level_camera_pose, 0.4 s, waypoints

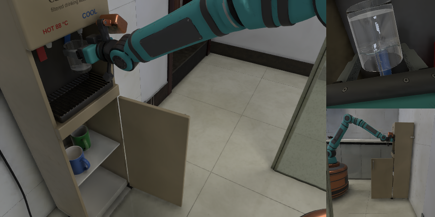R -285 372 791, -83 18 53, -54 0 -84, 79. Camera 1211, 0 62 78, 100 0 0
R429593448417518553446500416079

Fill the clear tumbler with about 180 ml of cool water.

R432593446417517553446500416069
